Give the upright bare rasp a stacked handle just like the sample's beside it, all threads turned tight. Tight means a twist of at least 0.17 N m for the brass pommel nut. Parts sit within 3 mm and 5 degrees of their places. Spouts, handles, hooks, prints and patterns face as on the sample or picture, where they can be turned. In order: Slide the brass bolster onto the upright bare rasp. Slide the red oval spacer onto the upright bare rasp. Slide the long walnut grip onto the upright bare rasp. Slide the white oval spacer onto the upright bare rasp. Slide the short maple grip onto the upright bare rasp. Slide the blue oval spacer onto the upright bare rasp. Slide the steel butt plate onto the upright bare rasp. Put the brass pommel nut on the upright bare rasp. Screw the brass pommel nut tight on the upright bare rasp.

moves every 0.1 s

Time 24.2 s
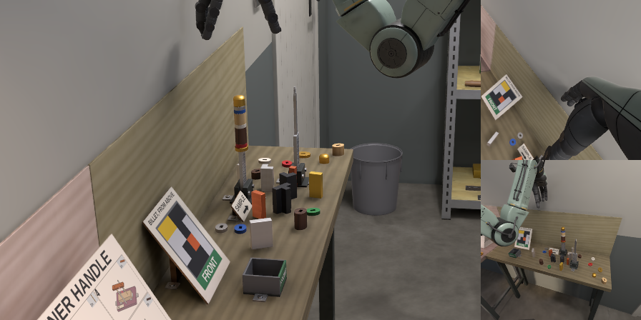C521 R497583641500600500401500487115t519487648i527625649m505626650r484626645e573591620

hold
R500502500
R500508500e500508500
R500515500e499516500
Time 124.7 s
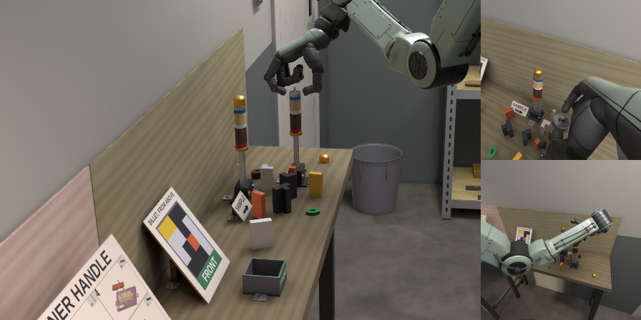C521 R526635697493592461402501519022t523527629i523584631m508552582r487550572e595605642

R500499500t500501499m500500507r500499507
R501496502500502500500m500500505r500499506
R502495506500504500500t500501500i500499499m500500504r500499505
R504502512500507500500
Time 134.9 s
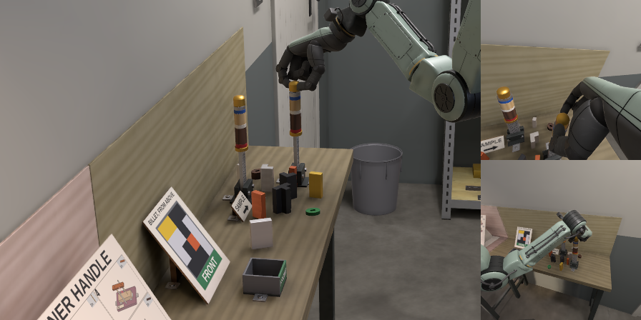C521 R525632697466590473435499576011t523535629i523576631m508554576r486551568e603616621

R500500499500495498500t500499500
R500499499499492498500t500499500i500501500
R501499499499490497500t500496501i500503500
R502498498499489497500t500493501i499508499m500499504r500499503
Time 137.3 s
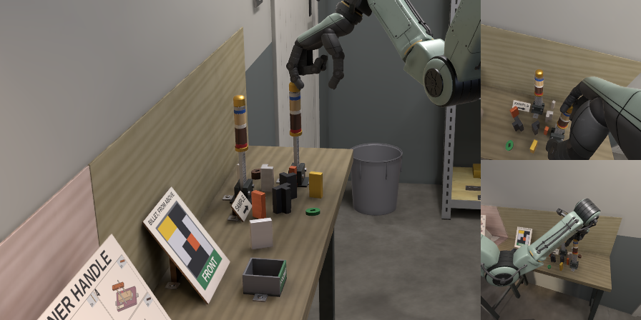C521 R536626688493592462409510541038t519514644i521591645m508552589r487549580e600611632

R486502509i499509501
R491501515t499500500i498509501
R498501518i497507500
R505501519i497504500
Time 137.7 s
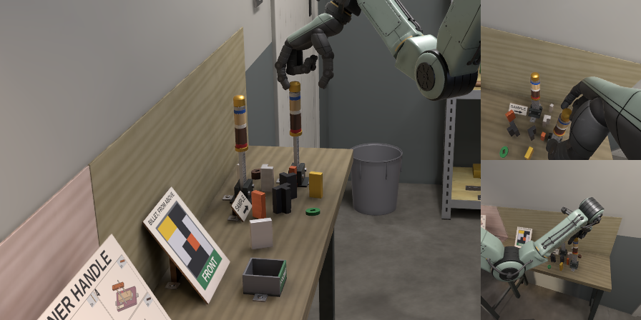C521 R532627693494592462409510540044t519514644i521602646m508552589r487549580e598609637

R512500515
R516499508t501500500i499497500
R516500498i499495499
R513500491i500495499
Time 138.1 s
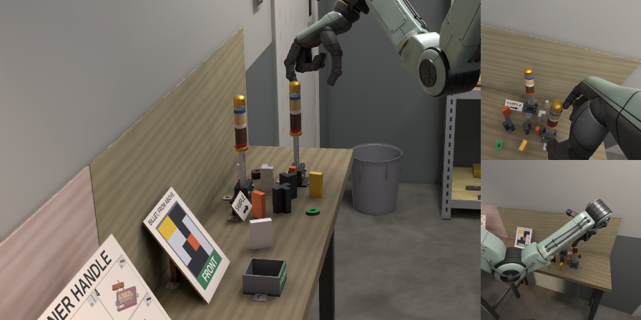C521 R538627697493592462409510541045t519514644i518604645m508552589r487549580e600608638

R508500485t499500500i501494500
R502500481t500499500i501492500
R493500480i501494500
R486501482
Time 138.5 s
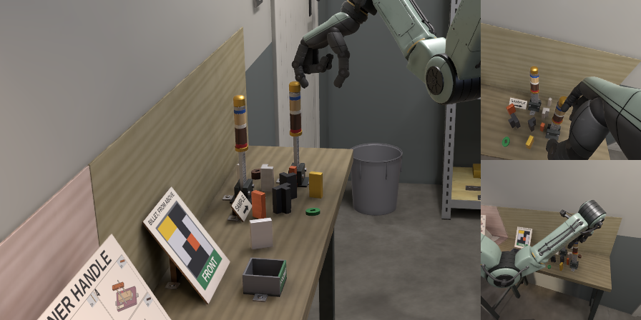C521 R540626692493592463410510542040t519514644i519594645m508552589r487549580e602611633

R481502490t499500500i500504500
R481503500t500500499i500507501
R485503509i499509501
R490501515i499508501
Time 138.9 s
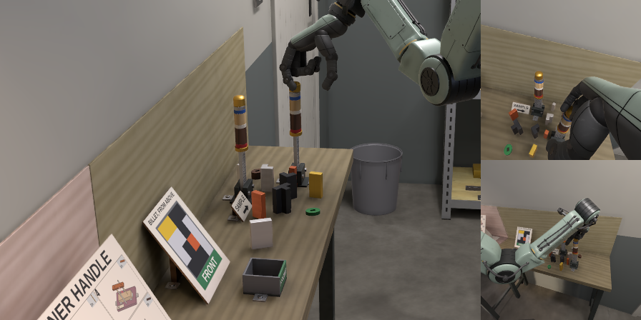C521 R533627689493592462409510540040t520514644i521594645m508552589r487549580e599610633

R498500518i498508500
R505500519
R511501516i498500499
R514500510t500500501i498497500
